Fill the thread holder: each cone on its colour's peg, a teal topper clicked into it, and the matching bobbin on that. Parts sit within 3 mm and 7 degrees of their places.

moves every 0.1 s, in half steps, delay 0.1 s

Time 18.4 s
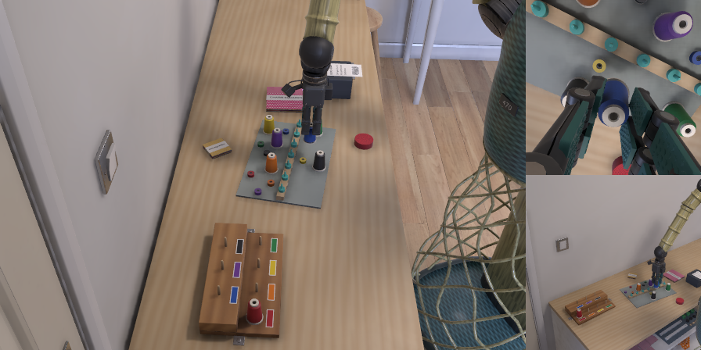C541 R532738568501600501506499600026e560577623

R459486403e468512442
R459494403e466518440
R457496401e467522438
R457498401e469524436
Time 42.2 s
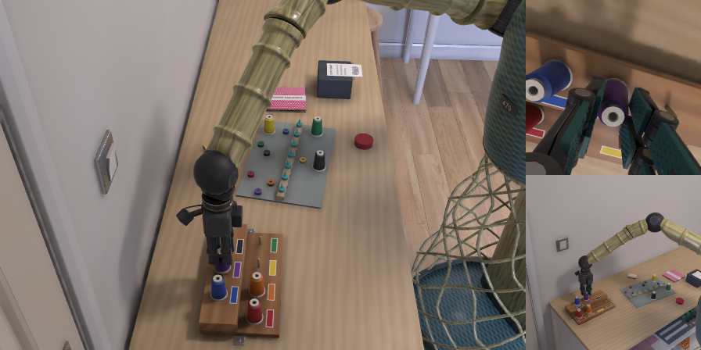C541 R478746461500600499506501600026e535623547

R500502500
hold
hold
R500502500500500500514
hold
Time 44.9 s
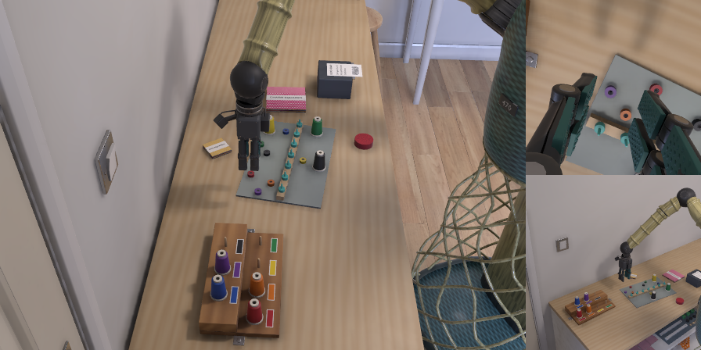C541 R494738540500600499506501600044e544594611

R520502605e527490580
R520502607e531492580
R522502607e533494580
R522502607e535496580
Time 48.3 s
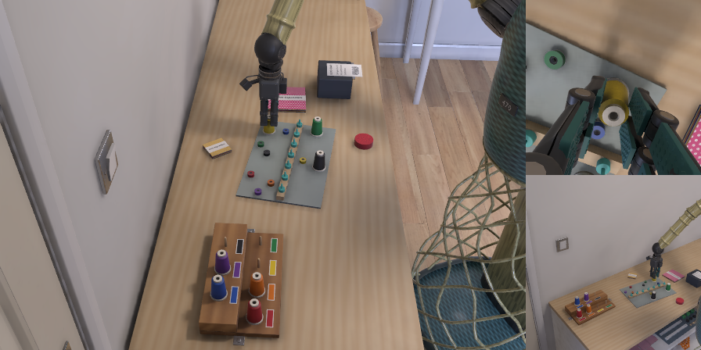C541 R506754603500600501506499600026e560600654

R500432464e519466494
R500438432e503466470
R497456405e480470441
R494474391e466478426
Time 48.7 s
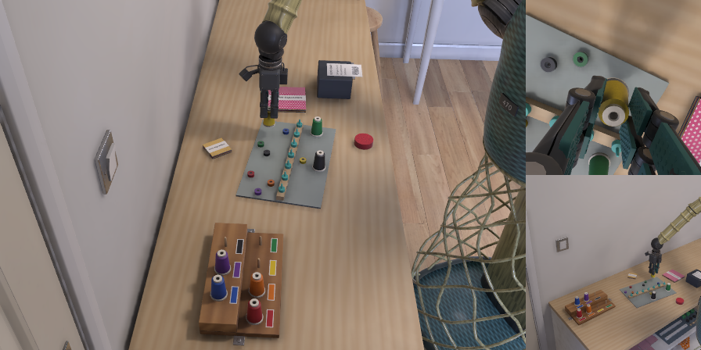C541 R506741593500600501506499600026e561592648

R495486387e461488417
R495492387e461494417
R495496387e463498415
R495496385e465500414
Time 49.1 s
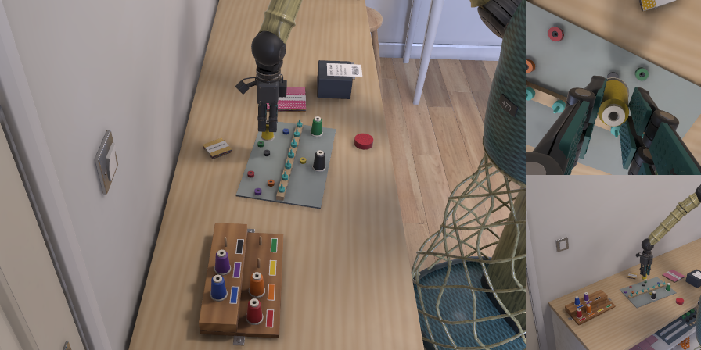C541 R504739569500600502506498600026e552590629

R494496387e469502414
R494496387e471504414
R496496387e473506415
R495496387500500500500e477508415
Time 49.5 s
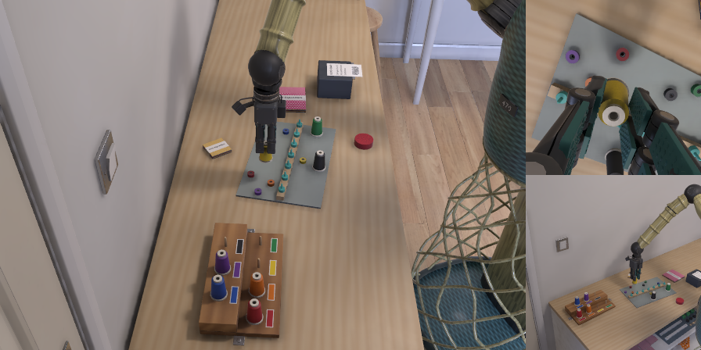C541 R503738547500600501506499600026e547590614

R495496387e479510415
R494496389e483512418
R495494387e485514418
R495496387e487518418
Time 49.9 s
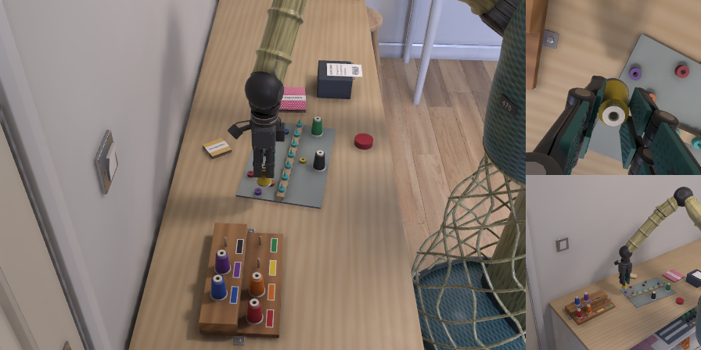C541 R502737520501600502506498600026e542593591

R495496387e489520416
R495496387e493520417
R494498389e493524417
R494502389e495530417
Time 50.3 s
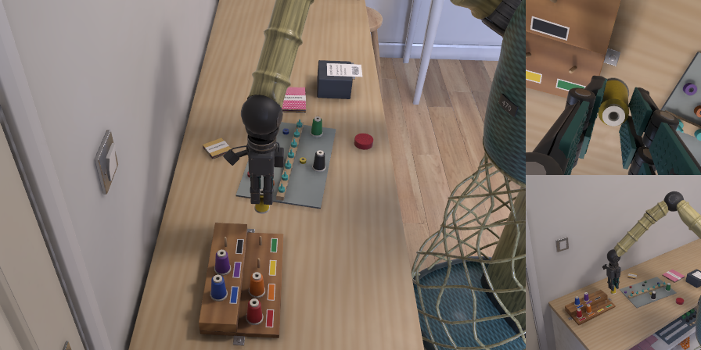C541 R501737498501600502506498600026e540597577

R494508391e495536417
R495518399e497540421
R496526425e497538437
R499534456e495536457
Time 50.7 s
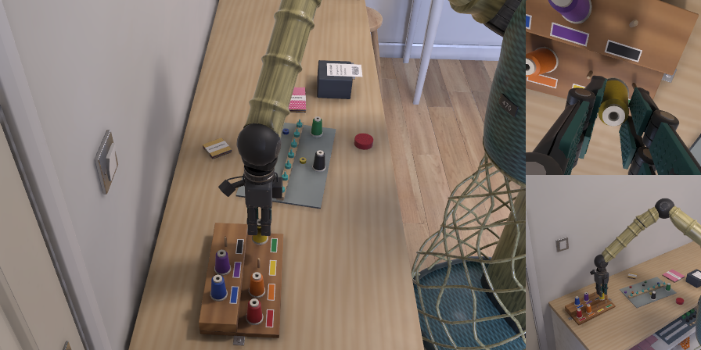C541 R499739473501600502506498600026e539606555

R500522482e496520481
R498508496e498506496
hold
hold
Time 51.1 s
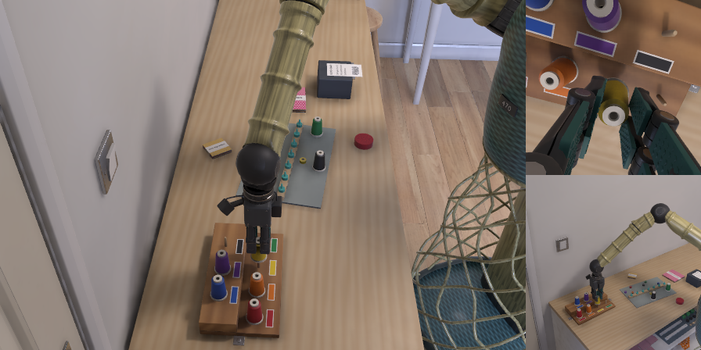C541 R499743469500600501506499600026e539609553

R500506500502500500500
R500512502
R502518500
R502524500
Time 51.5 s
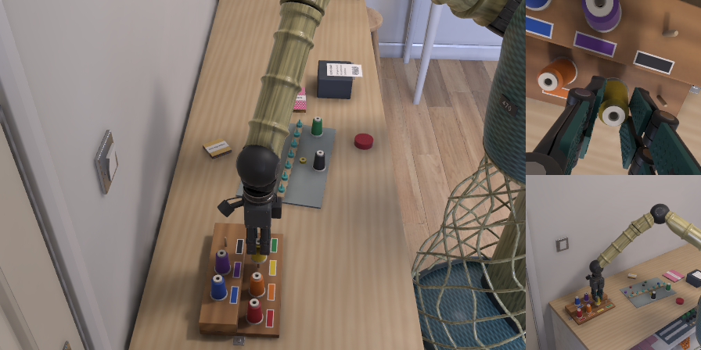C541 R499745469500600502506498600026e538610552

R500530500
R500532500
R500526500e492520497
R500518500
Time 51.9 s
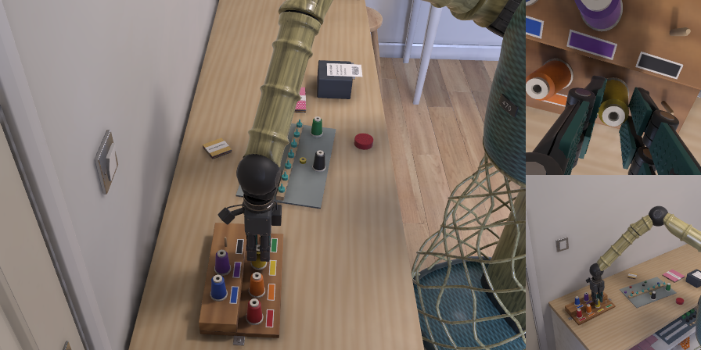C541 R499751469500600502506498600026e538613550

R500510500
hold
hold
R500502500500500500514
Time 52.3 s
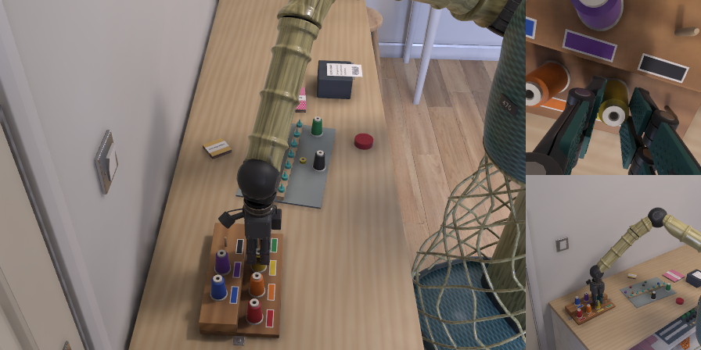C541 R499753469500600502506498600026e537615550

hold
hold
R500498498
hold
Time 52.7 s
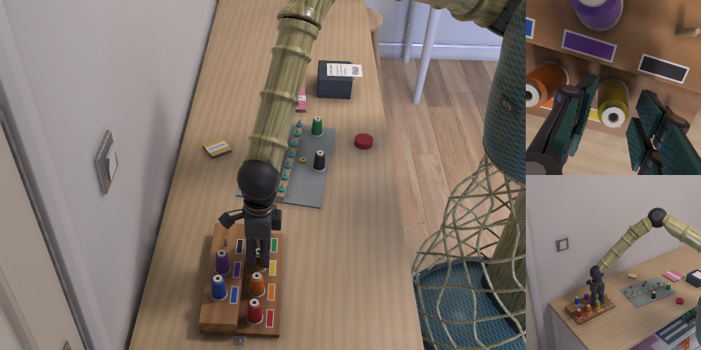C541 R499754469500600502506498600040e537615550

hold
hold
R502474502
R505450509
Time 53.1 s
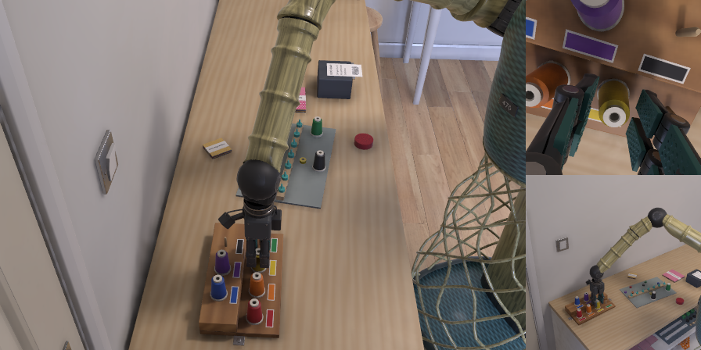C541 R499753469500600502506498600040e537615550

R520446540
R536462574500500500504e509442563
R542478595e510444576
R545490604e512448574
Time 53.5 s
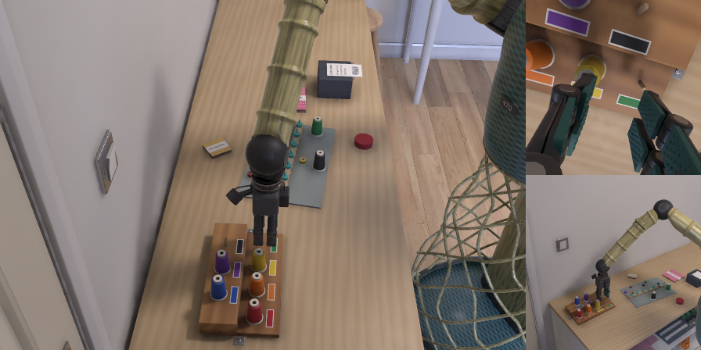C541 R505743482499600501506499600044e540601562

R549498604e513452568
R549500602e515456566
R549500604500500498500
R547502604
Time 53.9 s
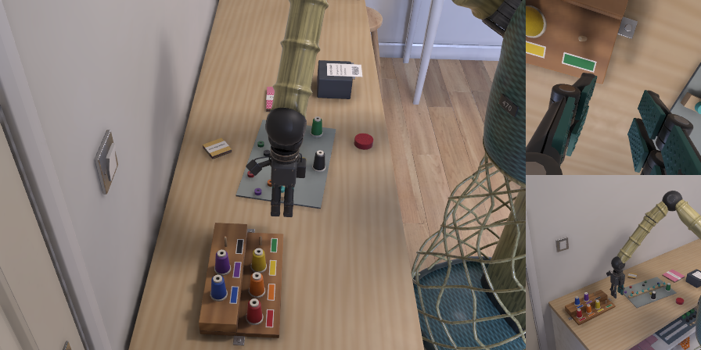C541 R515743505500600501506499600044e543591576

R547502604e520462559
R547502602e520466559
R547500602500500500500e522466557
R547500602e524466553
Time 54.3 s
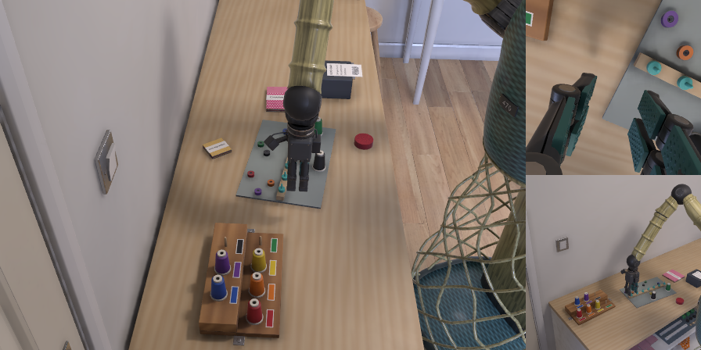C541 R524743524500600501506499600044e547585585

R547502602e526470551
R547504602
R545506600
R542508591e521478532
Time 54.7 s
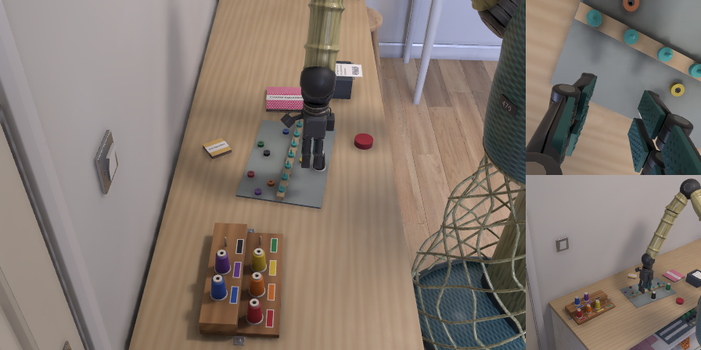C541 R536743549500600500506500600044e554577598

R534516572e508492517
R523520551e500498498
R511514525e499500492
Re498500496
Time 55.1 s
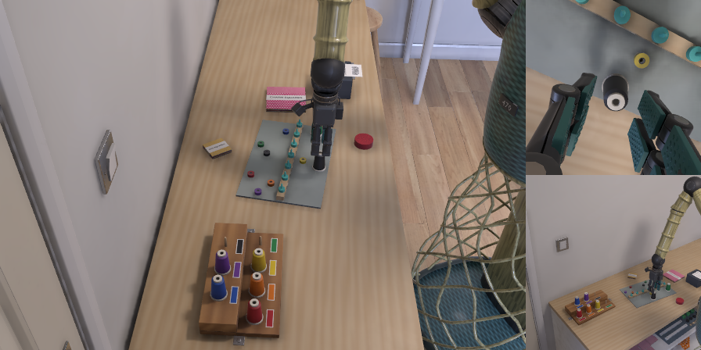C541 R541746561500600500506500600044e555575600

hold
hold
R500516500
R500528500498500500500
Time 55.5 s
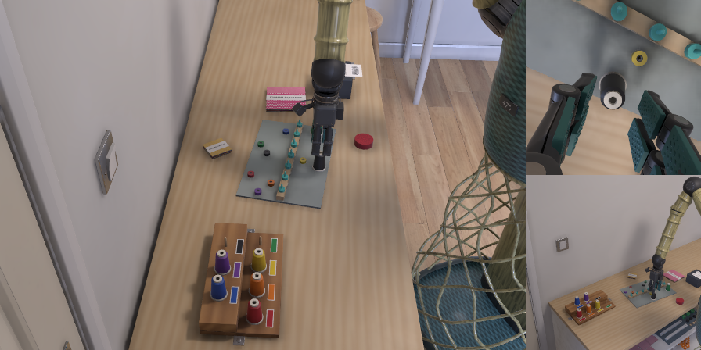C541 R541747561500600501506500600044e555575600

R500534500
R498530500500500500500
R500522500
R500512498
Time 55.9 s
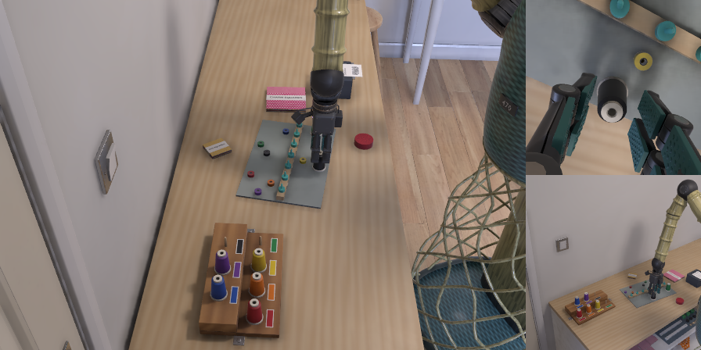C541 R541754561500600500506500600044e551580590

hold
hold
R500500500
R500500500500500500478
hold
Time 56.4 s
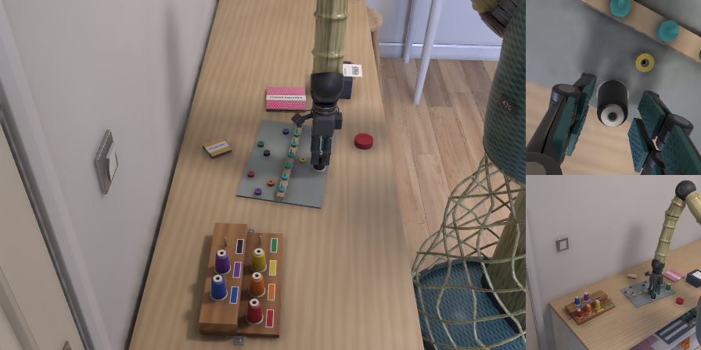C541 R541755561500600500506500600044e551580589

hold
hold
hold
hold
hold
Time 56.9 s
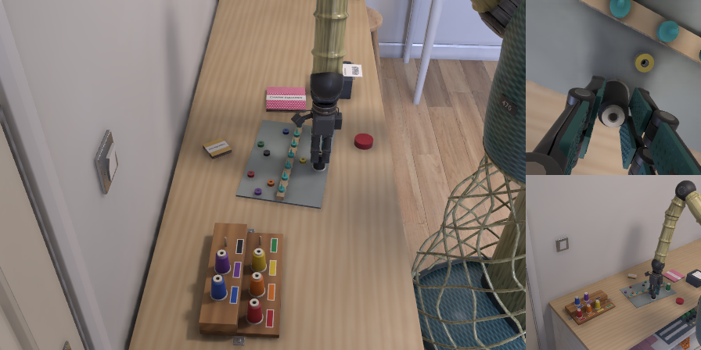C541 R541755561500600500506500600026e551580589

hold
R500476500
R498454496
R483446474
R462450447e507500559
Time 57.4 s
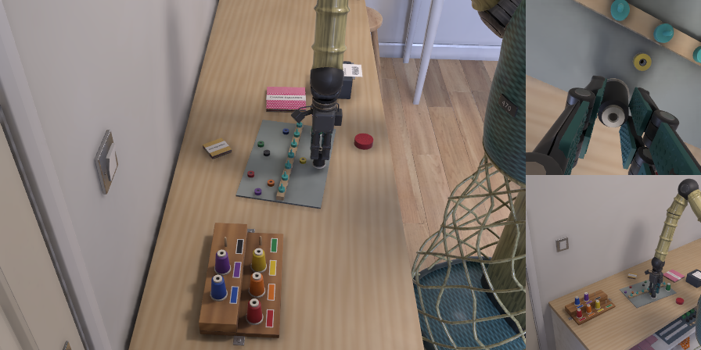C541 R540749560500600500506500600026e554576598

R444462425e492516535
R439476419e481524504
R439484417e478528483
R439486417e477528475
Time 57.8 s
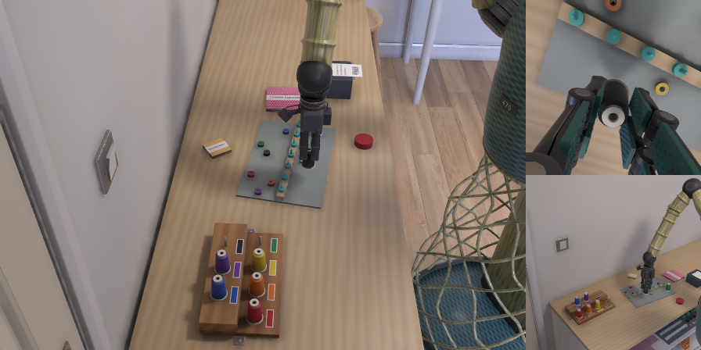C541 R530742547501600501506499600026e553579602

R439488417e476528467
R437488416e474530463
R437488416e476532461
R439488417e476532459
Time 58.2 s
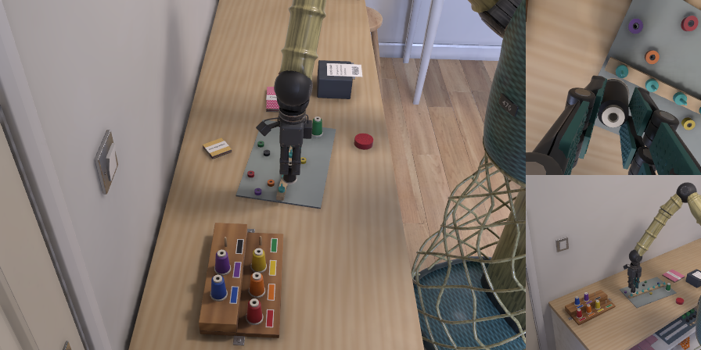C541 R515739527501600501506499600026e546587593

R439488417e477532453
R439488417e479532451
R439488417e481536450
R439488417e482538448
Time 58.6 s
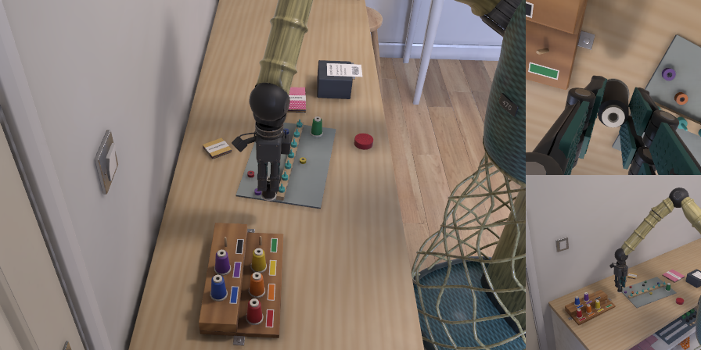C541 R502737508501600501506499600026e541595583

R439488417e482538444
R439490419e482540442
R440496421500500502500e485544440
R444500425e487546440
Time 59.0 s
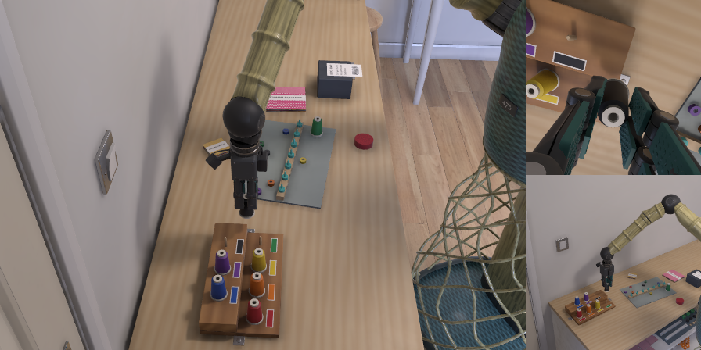C541 R488734491501600501506499600026e537604571

R456506441e489542451
R468512458
R484510480
hold
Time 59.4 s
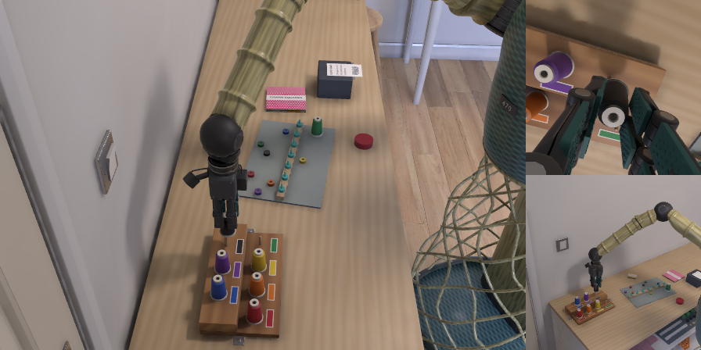C541 R479736479500600501506499600026e535611562

hold
hold
R500506500
R500512500
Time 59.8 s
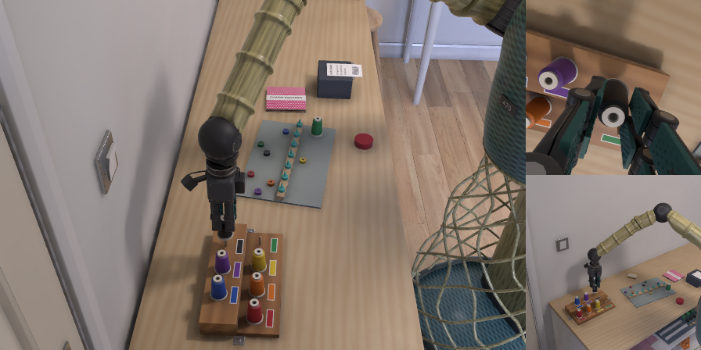C541 R479736479500600500506500600026e535611562

R502518500
R502522500
R500528500
R500532500
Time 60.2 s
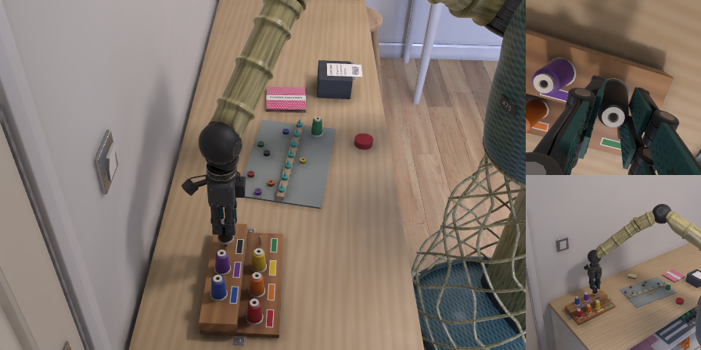C541 R480740479500600500506500600026e535613561

R500528500
R500520500
R500508500
hold
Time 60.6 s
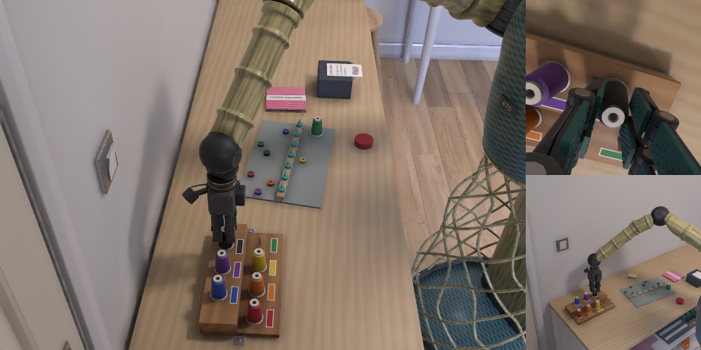C541 R479746479500600500506500600026e534617560

hold
R500502500500500498514
Re496508502
hold
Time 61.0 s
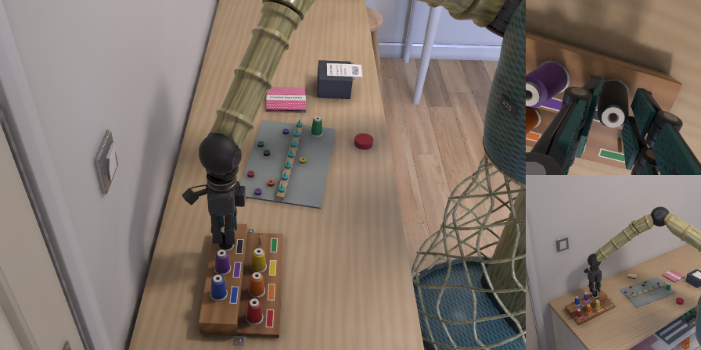C541 R479746479501600500506499600039e534617560

hold
R502498500
hold
hold
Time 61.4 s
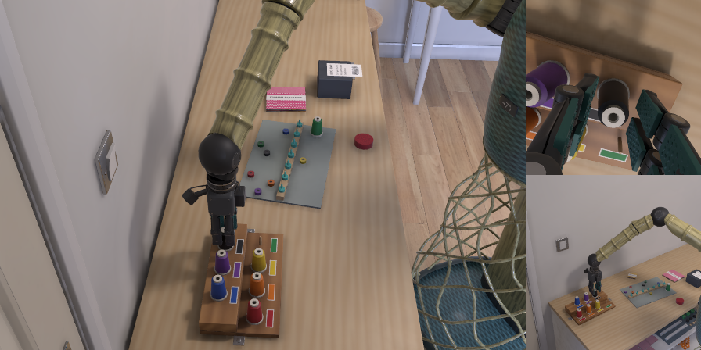C541 R479746479501600500506499600040e534617560

hold
R500476500
R504452504e508470515
R515440526e512450538
R530446556e514440556
